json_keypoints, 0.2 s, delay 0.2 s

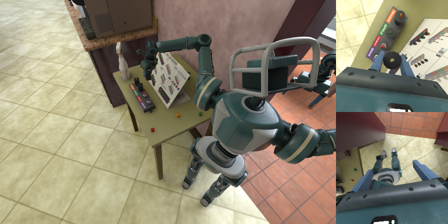R 279 -139 360, -1 0 -100, 0 -100 0, 110. L 32 665 225, -6 24 -97, 100 2 -5, 42. Base. Camera -536 -18 907, 47 41 -78, 66 -75 1
{"right": {"points": [280.2, -139.4, 480.0, 278.9, -74.0, 360.2, 278.9, -204.0, 359.8]}, "left": {"points": [38.4, 636.6, 341.7, 62.5, 665.7, 223.7, 0.8, 664.5, 227.0]}, "base": [0.0, 0.0, 0.000]}

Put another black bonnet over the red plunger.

{"right": {"points": [280.4, -139.4, 479.7, 279.1, -74.1, 359.9, 279.1, -204.1, 359.5]}, "left": {"points": [6.9, 632.6, 285.0, 11.1, 682.9, 172.5, -39.1, 655.9, 173.0]}, "base": [-0.1, 0.0, 0.000]}
